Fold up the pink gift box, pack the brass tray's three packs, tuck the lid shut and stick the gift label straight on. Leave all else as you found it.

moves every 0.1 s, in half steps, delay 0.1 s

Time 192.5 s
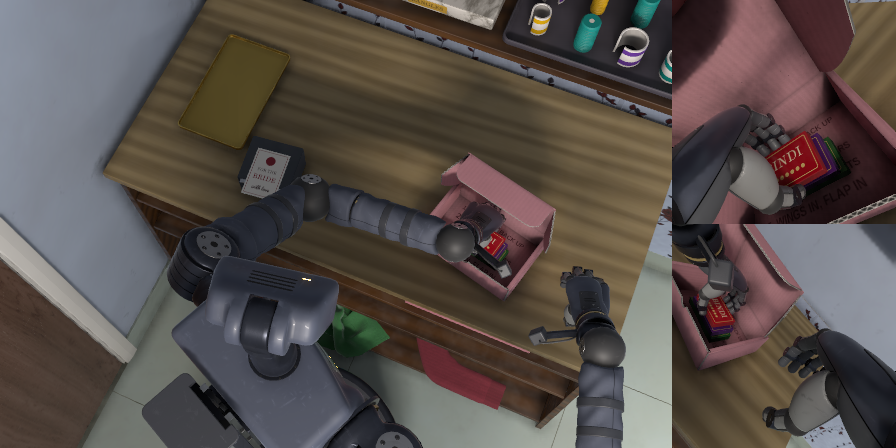C567 R595894375501599517507483598052t515513624i521580625m504581625r488581621l472583609e580856265 L562925420504600506438507422050t514488624i521423625m504423625r487423621l472427609e471891430

Lt500501500i500499500m500499500r500499500l500499500
Lt500502500i500498500m500498500r500498500l500497500
Lt500503500i500497500m500496500r500496500l500496500
Lt500504500i500496500m500496500r500495500l500495500
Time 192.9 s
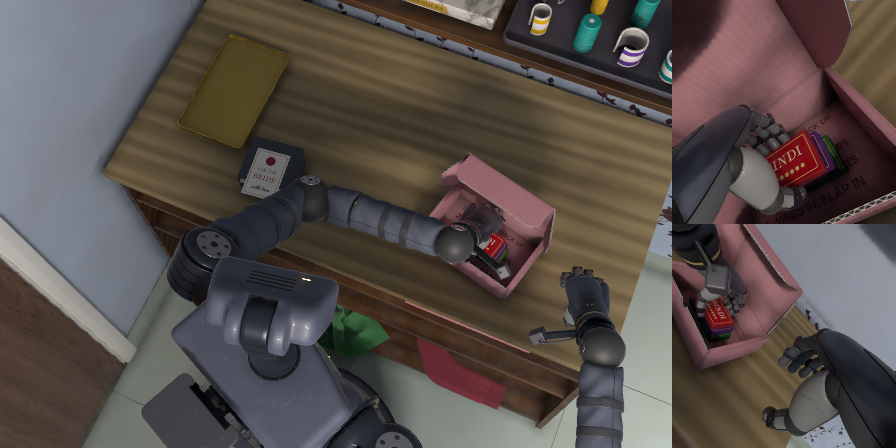C567 R595894375501599517507483598052t515513624i521580625m504581625r488581621l472583609e580856265 L562925420504600506438507422054t515490624i521421626m504421626r487421621l472425609e470891430

Lt500506500i500492500m500492500r500491500l501488500
Lt500503500
hold
L500500500t500499500l500499500
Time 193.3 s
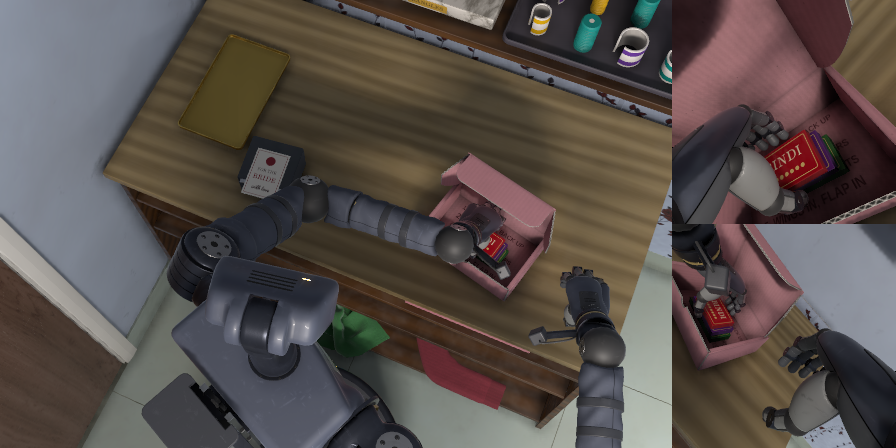C567 R595894375501599517507483598052t515513624i521580625m504581625r488581621l472583609e580856265 L562926420504600506438507422067t515495624i521413626m504413626r487413621l473413609e470891430

Ll500499500
hold
Ll500498500
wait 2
L497458497503500497500e505482511
L494418493508500492500e509470518
L481412484510500491500
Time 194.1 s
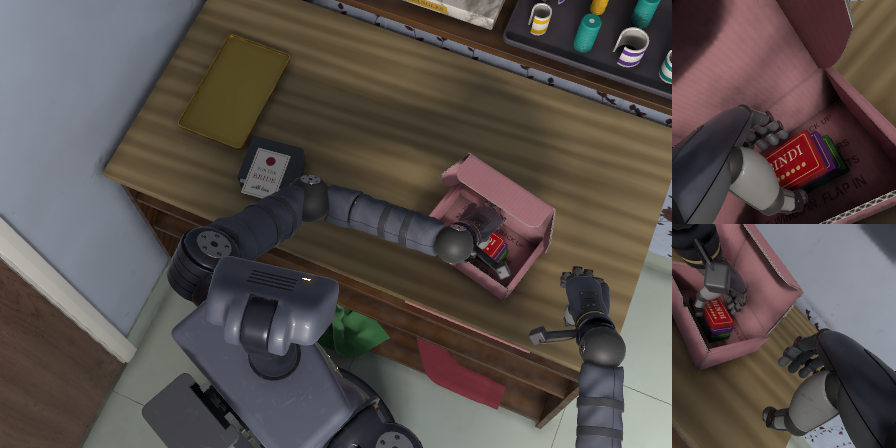C567 R595894375501599517507483598052t515513624i521580625m504581625r488581621l472583609e580856265 L562922420505600507438508422066t514494624i521413626m504413626r487412621l473410609e471890431

L462428475509500494500
L440448468
R501498504500498500500t500497500i500503500m500503500r500503500l500503500 L421466473502500499500
R505492519500490500500 L403486509499500502500e439506535
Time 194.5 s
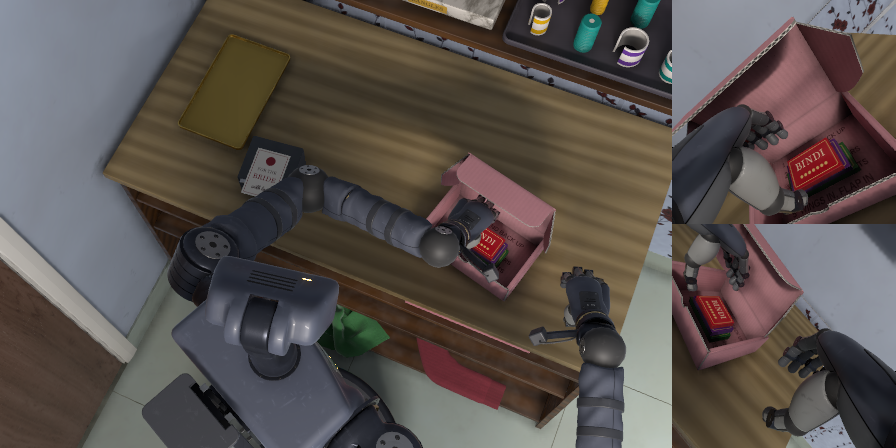C567 R595894375501599517507483598052t515513624i521580625m504581625r488581621l472583609e580856265 L554906415511599513439517423066t514494624i521413626m504413626r487412621l473410609e470887434

R510484539500484500500t500496500i500504500m500504500r500504500l500503500 L394498546495502505500e406500551
R511482551500482500500t500496500i500504500m500504500r500504500l500502500 L393500571493504506500e384494555
R511482551499480498500t500496500r500504500l500503500 L399494580493508506500e371482554
R512482546499480498500t500495500i500504500m500504500r500505500l500504499 L417478588495522505500e365458552
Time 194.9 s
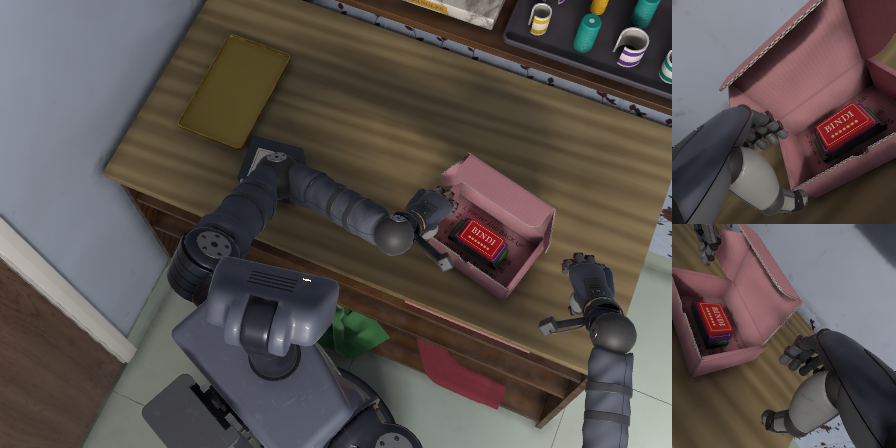C567 R596892382499599517497483598060t515509624i521585625m504585625r487585621l472587609e583858273 L532904422509599510437514423066t514494624i521413626m504413626r487412621l473410609e451888443

R514482544498480501500i500503500m500503500 L441464592497538505500t501501500i500498500m500499500r501499500l500499500
R514482546498480501500t500495500i500505500m500505500r500505500l500504498 L473456586497546503500
R513482548500480500500l500503499 L499456577498550501500t500504500i500496500m500496500r500496500l499497499
R515482548500482500500t500494500i500506500m500506500r500505500l500504498 L524458562499552498500
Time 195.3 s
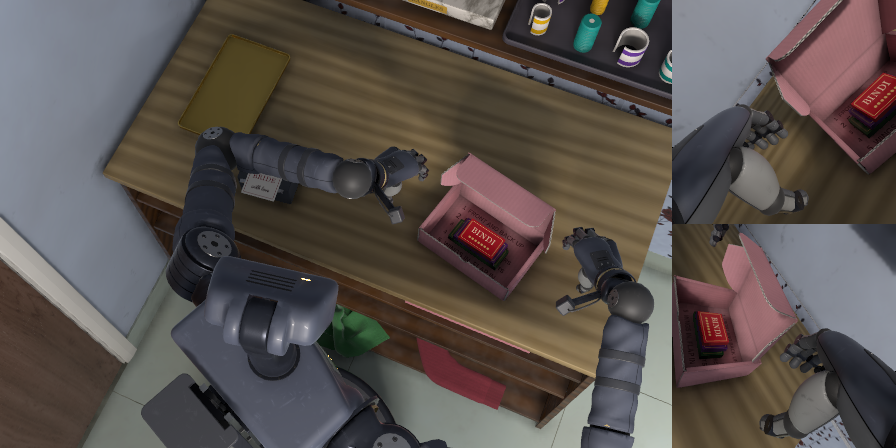C567 R599888392497599516481484597070t515504624i521589625m504589625r487590621l472591608e585858287 L519897441508600505420509441068t515495624i521411626m504412626r488411621l473410609e424877453

R514484546499482498500m500504500l500502499 L539462548501552496500t500504500i500497500m500496500r500497500l499496499
R514482546499480498500t500494500i500506500m500506500r500506500l500505498 L547466537501548496500t500504500i500496500m500496500r500496500l500496498
R514482546500480500500r500504500 L548468533501546496500t500504500m500496500r500496500
R513482548500480500500t501495500i500505500m500506500r500506500l500505498 L549472531500546494500t500505500i500495500m500495500r500495500l500495498
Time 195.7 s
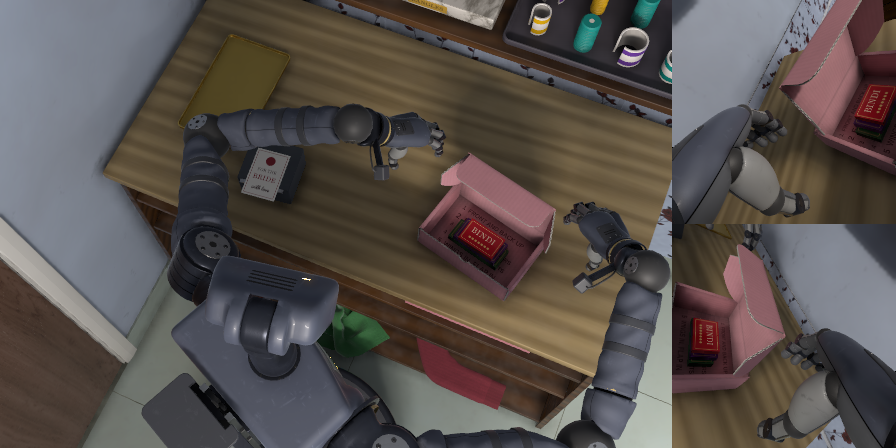C567 R602884402495599515467484593083t514498624i521596625m504595625r487596621l472596606e585856303 L527889452511599502404511475077t515499624i521407626m504407626r488407621l472407608e422870455

R512484545499482498500 L549474529500546494500r500496500
R507488527499490498500 L549474529503544495500t500505500i500495500m500495500r500495500l499493497
Rt500499500 L546474527503542495500
R501500498500500500500 L529482515501526498500
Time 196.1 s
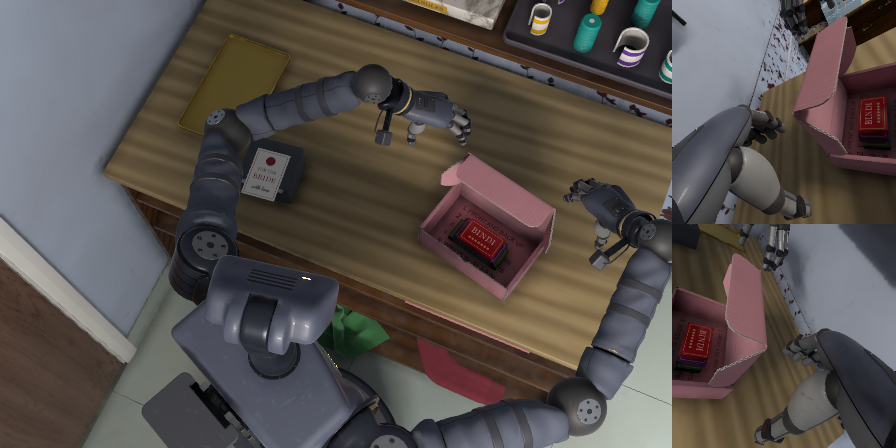C567 R604881411493599514456485588093t515493624i522601625m504601625r487601622l472600604e583852318 L537883459514599498401515509088t515505624i521402626m504402626r487401621l472402606e434867456

hold
hold
hold
hold
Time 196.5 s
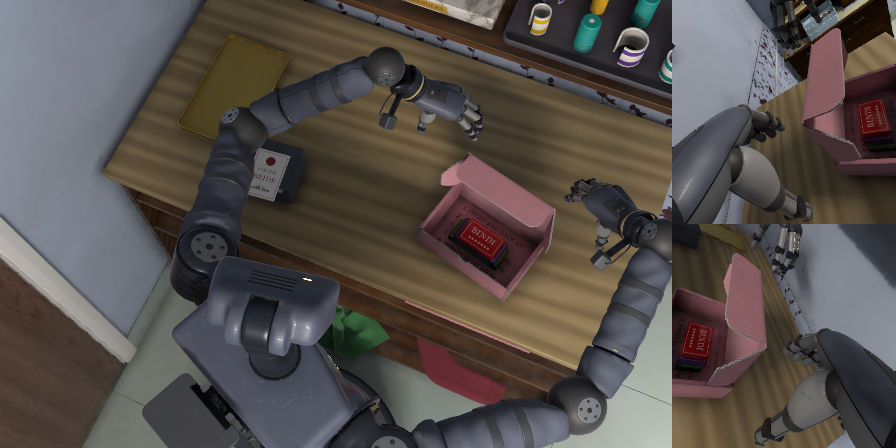C567 R604881411493599514455485588094t515492624i522601625m504601625r487601622l472601604e583852318 L541880461515599497403515520092t515507624i521400626m503400626r487399621l472400605e439866456

hold
R501500498
R501500498
L500500500
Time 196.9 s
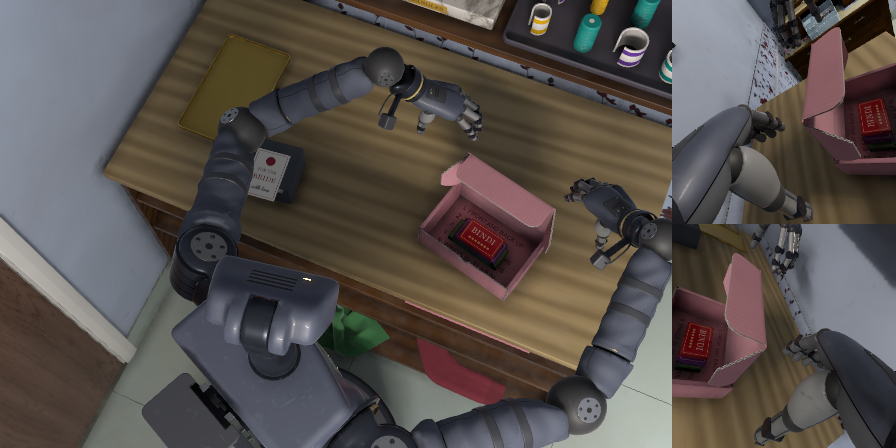C567 R604881411493599514456485588094t515492624i522601625m504601625r487601622l472601604e583852318 L541881461515599497403516520092t515507624i521400626m503400626r487399621l472400605e439866456

hold
L500500500500502500500
hold
R491506506 L508506492
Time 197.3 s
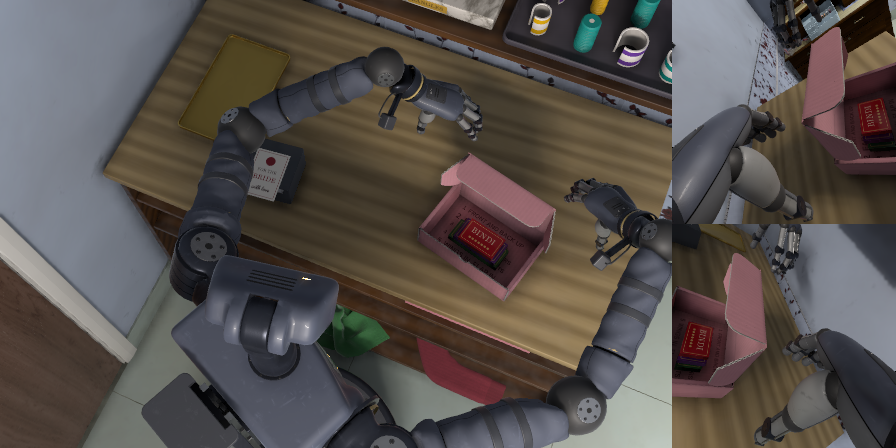C567 R604881411493599514456485588094t515492624i522601625m504601625r487601622l472601604e583852318 L541881461515599497403516520092t515507624i521400626m503400626r487399621l472400605e439866456

R473520517e498510501 L523520477
R463532524t500501500m500499500e499512502 L535530466t500499500
R461534527500498500500 L538534465
R460532527t500502500i499498500r500498500l500499501 L536532464t500497501i500501500r500502500l500501501
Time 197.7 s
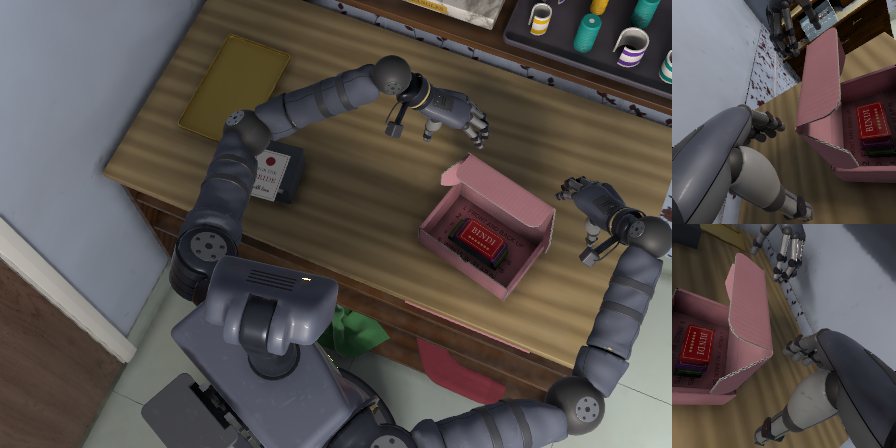C567 R600885414493599514456485588093t515493624i522601625m504601625r487601622l472601604e583854318 L545884457515599497403516521092t515507624i521400626m503400626r487399621l472400605e442868455

R459528525t500508502i499495501m500498500 L532528465499500498500t500492502i500504501m501502500
R462522520502498501500t500502500i500499500m500499500r500497500l500498501 L528522466t500499500i500501500m501499500r500503500l500503501
R465516515t500509501i500496501m500497500 L525516469t500494501i500502501m500501500
R473508509502502501500t500500499i500498500m500496500r500496500l500498501 L516510475499498498500t500502499i500500499m500503500r500504500l500499500
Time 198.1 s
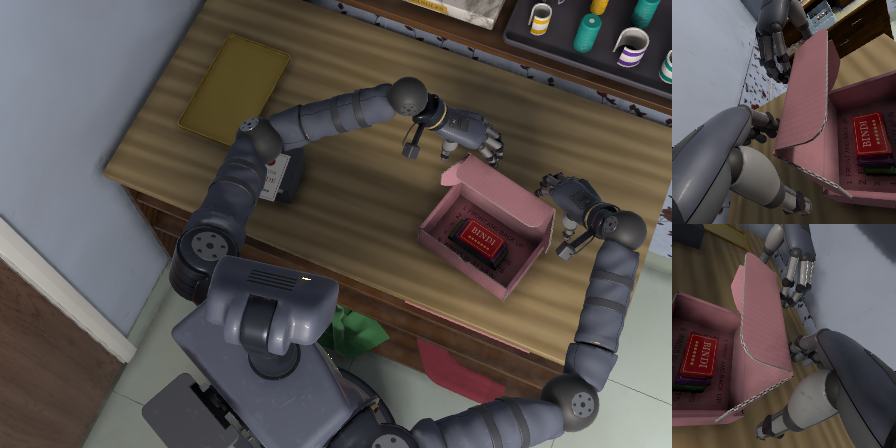C567 R591891419493599514454484588085t515498626i521597626m504599625r487599621l472599605e581858320 L553891449516599496403516521085t515501626i521402626m504400626r487401621l472401605e448872453

R482504503502508501500t500497499i500501500m500499500l500498501 L506506482500494494500t500499499i500502499r500504500l500502501
R489502497504512501500t500501500i500499500m500499500r500495500l500496502 L500502485500490494500t500500499i500507499m500504500r500506500l500500501
R489500497504512501500t500512501i500494500m500497500 L499500488498488494500t500503500i500503500m500504500l501502501
R489500497505512503500t500516501i500491501m500495500r500497500l500497501 L499500488498486494500t501503500i500505500m500504500r500506500l501505502
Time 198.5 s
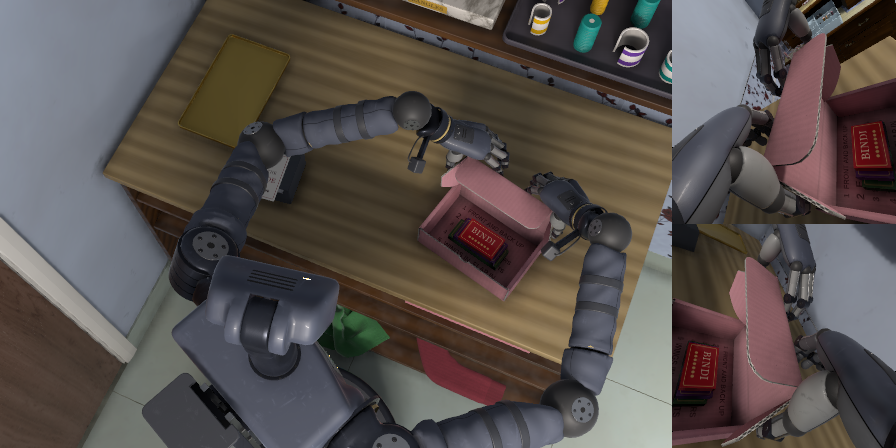C567 R587892421493598516459482589084t515498625i521597626m504597625r487595621l472597606e582860317 L555892445519598497403519517082t514502624i521405625m504403626r487406621l472403606e448874452

R489500499505512503500t501518500i500491500m500495500 L498502486498488494500i500504500m500504500e486504502
R489500499504512501500t501509500i500497500m500498500r500499500 L499502488499492496500t501501500m500505500l500505502
R489500497504510501500t501510500i500496500m500498500 L499500496499496498500i500503500m500505500
R484504488509506504500 L494504491500500494500t501496501i500501500m500500499r500502500l499502500
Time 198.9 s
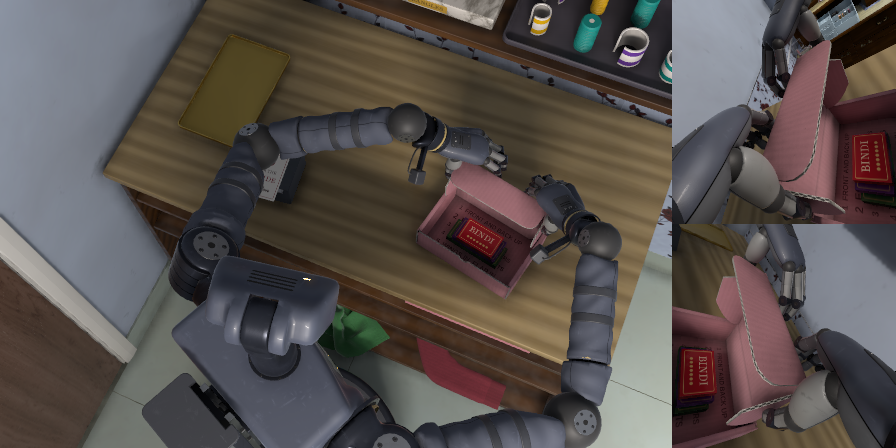C567 R585892420493598520467479592061t514513626i521587626m504592625r487592621l472593607e583862313 L555892443523597498403523508081t514506624i521411626m504409626r487412621l473410609e445875452

R479512474516496506500t502513497i500491499m500492499r500493500l500494502 L480510478498508484500t501488502i500504500m500500499l500502500
R474518465520488507500l500493502e497536447 L471518468496512478500t501479502i500507500m500501500
R474524465521484509500t501512496i500488498m500488499r500489500l500490501e493538450 L469524469496516478500t502477501i500509500m500504500
R475528467519482510500t499506499i501490499r500488500l500489500 L472528470496518478500t501482500i500507500
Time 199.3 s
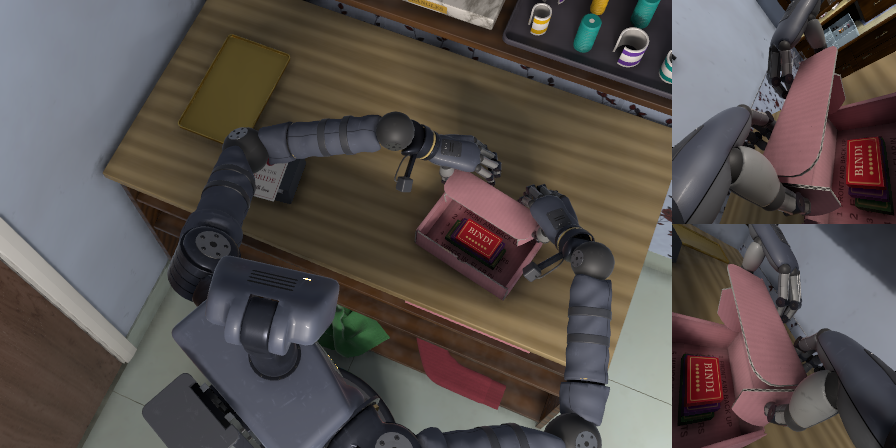C567 R580895416489595530467468589049t516520624i520583626m504585625r487587621l472589609e583867304 L552894438532595495406532512071t514498626i521415626m504410625r488414621l473412609e438879451

R477532469517480508500t498501500i501493500r500490500l500491500 L476532473495520481500t500486498i500511499m500506499r500504500l500504500
R482534472514476507500t499500500i501497500m500501500r500499500l500499500 L479534476496522485500i500512499m500506500r500506500l500506500
R485536475510474506500t501500500i500502500m500505500r500508500l501504500 L480534480497524488500t499496498i500509499m500507500r500509500l500508500
R492532484500470500500t500502500r500508500l500506500 L485528489500528500500t499500500i500503500m500501500r500502500l500502500
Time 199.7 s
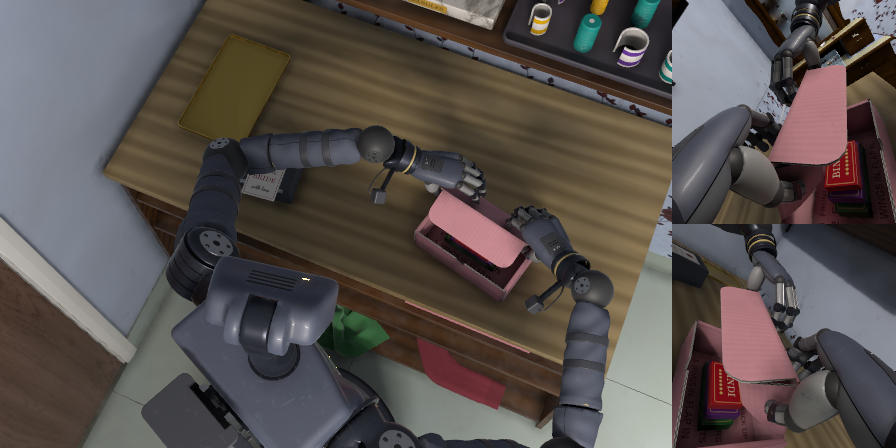C567 R575900409478589540457454578044t516520624i520580626m504578624r487576621l472578609e580876297 L547900432544589487415546524050t516483625i521420625m504417625r488417621l473416609e428885449

R499520490490466492500t500501500i499502500m500504500r500507500l500506500 L489520499505532513500t500502501i500498500m500496500r500495500l500495500
R501514496481464484500r500502500 L494514500512536524500t500498501i500501500m500498500r500497500l500497500
R499518496476464477500t500500499i500500501m500502500r500503500l500501501 L493516498518538528500t499497500i501501500m500498500r500497500l500498500
R499514496478472479500t499487500i501509500m500510501r500510500l500509498 L497514497515530525500t499497500i501501500m500498500r500498500l500498500
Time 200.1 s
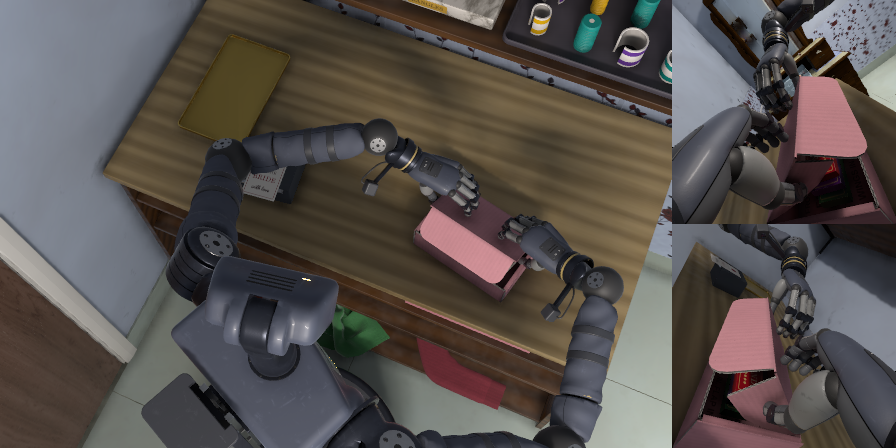C567 R574905406474592530438460568051t517518624i519585625m504583624r487585622l473586609e579876304 L544905430534592481420539545056t517488626i520417625m504417625r488417621l473415609e432884449

Rt499481500i501512500m500510501l500509497 L498506499t498499500i501500500m500496500r500496500l501499500
Rt499484500i502512499m500506501r500505500l500506498 Lt498507500i501491500m500491500r500491500l500491498
Rt499493500i501502500 L499500498502500501500t497510499i501491500
Ri500496500 L499500498t497511499i501491500
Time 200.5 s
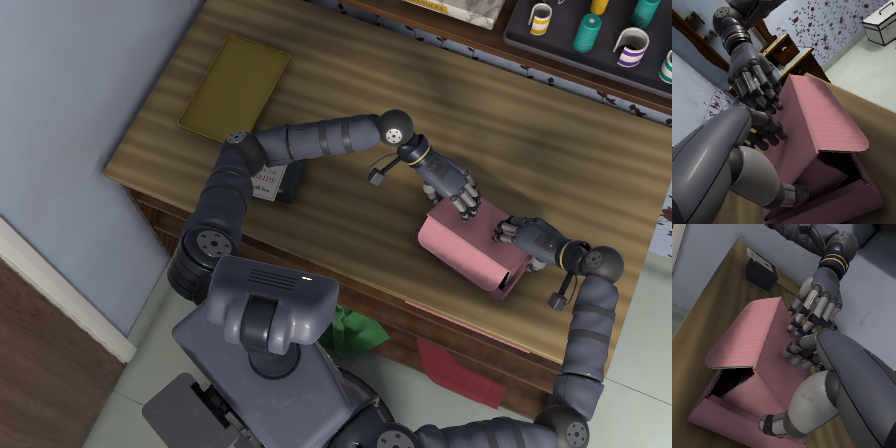C567 R574907405479596518427473562077t516502624i521596626m504593625r487594622l473593608e580872310 L543907430522596483423528557063t517491626i520413625m504413625r487413622l473413609e438881450

R500500500r500499500 Lt499505499i501495500
Ri500496500
R490508492497496497500 L492506492503504503500t501499500i501500500l500501501
R479514483494492491500 L481514482506510507500i501501500
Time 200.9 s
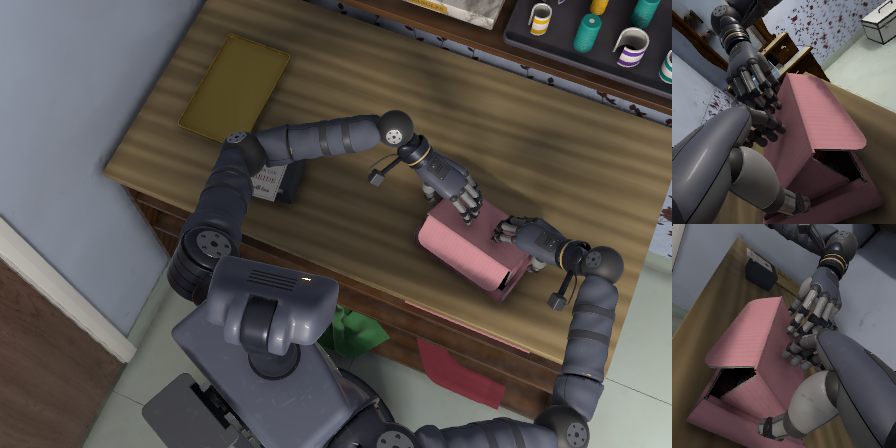C567 R574907405479596518427473562077t515501624i521594625m504592625r487593622l472594607e580872310 L543907430521596484423527557079t514499625i521404625m504408625r487408621l473406607e438881450

R481514484494492493500i500498500 L483512484506508507500t500499500i501502500m500500501l500500501
R492504494t500498500i501500500m500502500r500502500l500502499 Lt500502500i500501500m500498501r500497500l500497499
R508482506503510503500e504492493 L504480509497490495500
R521456515509524510500t500498500i501502500m500503500r500502500e508488483 L513454526491476488500m500498500
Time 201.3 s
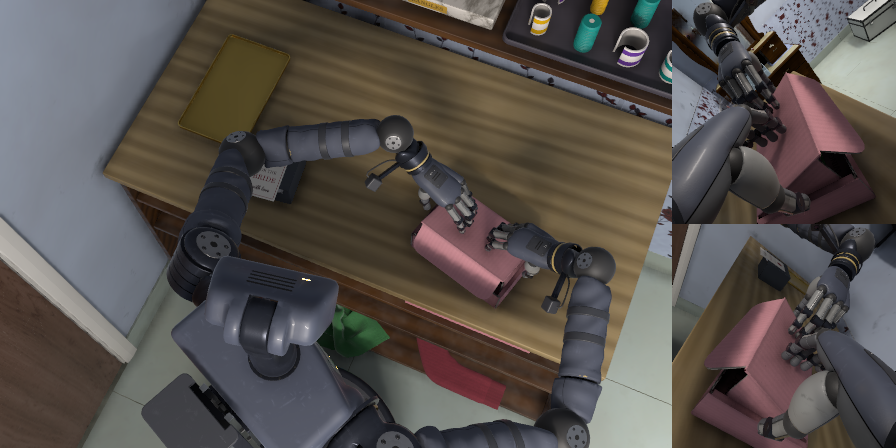C567 R571909402482597514423478560077t515501625i521592625m504592625r487593622l473594607e580872309 L540909427517598486424522562078t515499625i522404625m504407625r487407621l473406608e437880450

R531444525509524510500 L519440541491476490500
R539446531505516505500m500501500 L524444552496486493500t500502500i500499500m500498500r500498500l500498499
R539448531494514500500t500501500m500499500 L527462565497494495500
R532448527483518496500t500502500i499499500m500498500r500499500l499501500 L526484576497498495500t500503500i499497500m500497500r500497500l500497499
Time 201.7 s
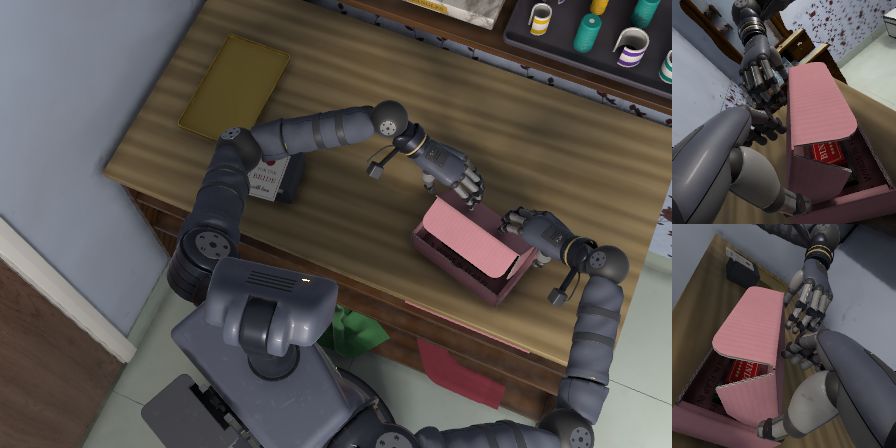C567 R577899407480595522434470569081t515499624i522594625m504595625r487595622l473594607e581869309 L544898435526595484418530549082t515501625i522404625m504405626r487404621l472404606e437878452

R515450517473526492500t500504501i499497501m500499500 L523506581497500495500t500503500i499497500m500496500r500497500
R497456505468532490500t500501500i500498500m500499500l499500500 L519524580498500494500t500503500i500497500r500497500l499497498
R489462499466536488500t500504500i500497500m500499500r500498500l500499500 L517544564498500494500t500503499i500498500m500497499r500497500l500497499e529504492
R487466499466538490500t500499500i500500499l501500500 L516558547498500494500
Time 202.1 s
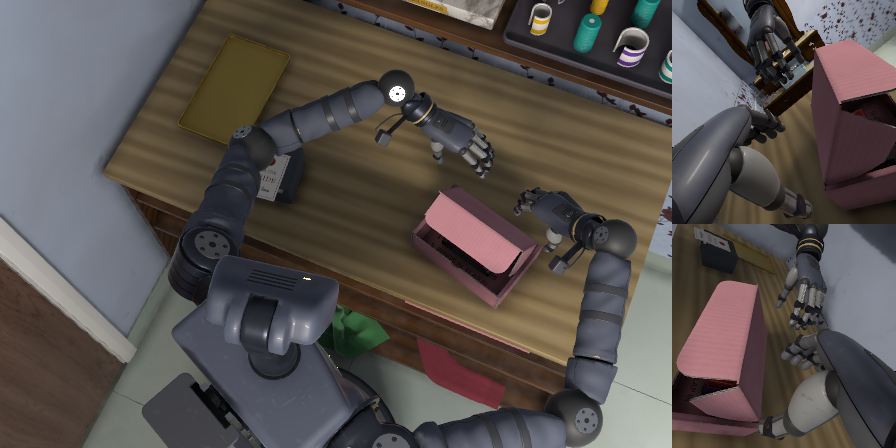C567 R581889411487599507448487584077t515501625i521592626m504594625r487594622l472595607e583858314 L549899453530594482419535548090t515506625i521401625m504401626r487401622l472401605e444877451

R478474504470540495500t500501500i500499500m500499500l500499500e503452510 L516572521t500501500i500499500m500499500l501500500
R469484506476544502500t500507500i500496500m500496499r500499500e502460508 L511582493l500500501
R459494509485548506500t500499500i500499501m500500499r500499500e501482504 L508584475500500500500
R452500513492548510500t500505500i500496500m500498500r500499500e501492502 L507580471
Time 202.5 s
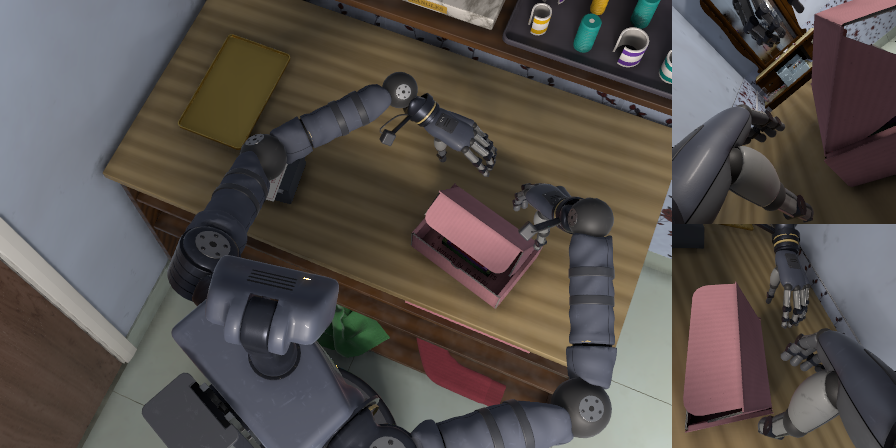C567 R577883411490599488475509596073t515504625i521590625m504592625r487592622l472593607e584848316 L552914458532593481420537547094t515508624i521399625m504399625r487399622l473400604e448882448

R448506514495550512500t500497500i500502500m500500501r500499500l501498501 L505554478
R448508514495550512500i500501500r500499500l500499501 L502522491
R446508516495550512500t500498499i500502500l501497501
R448506516495548512500l499500500
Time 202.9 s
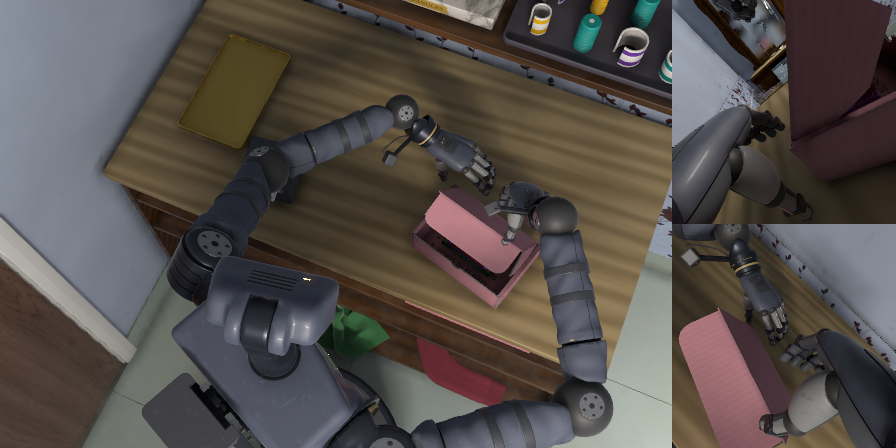C567 R565884414478597489511514598071t515504625i521590626m504591626r487591622l473592608e584847317 L553926453532593481420537547093t515507624i521399625m504399625r487399622l472401605e449887444

R465504509496534509500l500501500
R486502504499514504500
L500500500
hold
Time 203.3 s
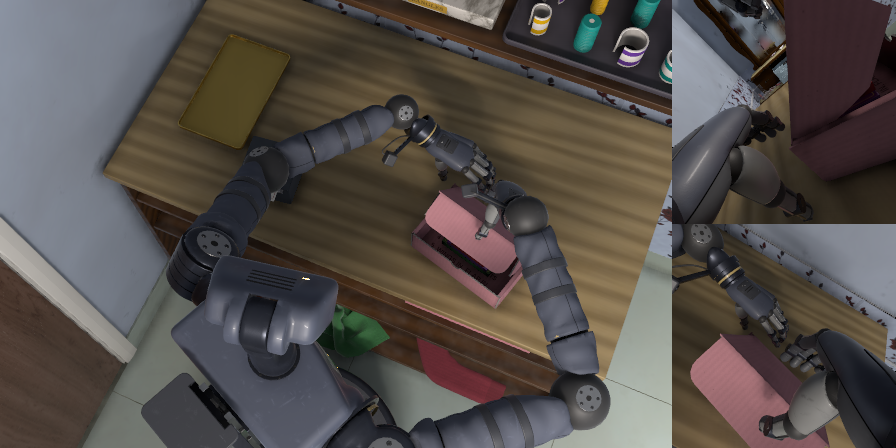C567 R558885416470595493534518592072t515504624i521590626m504591626r487591622l472593608e583846319 L553925453532593481420537547093t515507625i521399625m504399625r487399622l472401605e449887444

R499500498t500502501i500499500m500498500r500498500l500497501
R495516495496500501500t500506501m500499500r500497500 L496502493
R491536490494500502500t500503500m500499500r500499500l500496501 L494504485500502500500
R491540490502498499500t500503500i500496500m500495500r500496500l500497500 L494506479500504500500
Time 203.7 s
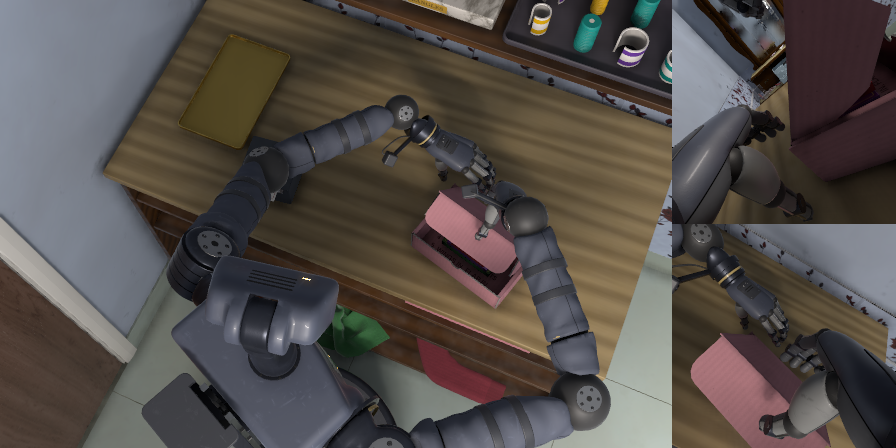C567 R557886415469595492534519592069t515506625i521589626m504590626r488589622l473590609e583847319 L553926453532593481420537547093t515507625i521399625m504399625r487399622l472401605e448887444

R496532491513496495500t500503500r500495500l500495500 L496506478500504500500
R496524493523494492500t500504500i500496500m500495500 L496504485
R496522493529492491500i500496500m500495500r500495500l500496500
R496528493534492489500t499498500i500496500m500495500r500496500e506532445
